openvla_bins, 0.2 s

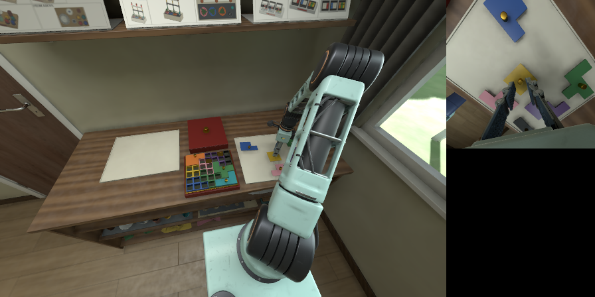R 307 14 861, 1 64 77, 37 -72 59, 29. Base. Camera 734, 0 -64 -77

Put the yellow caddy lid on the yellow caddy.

128 134 136 128 127 130 54 128 128 128
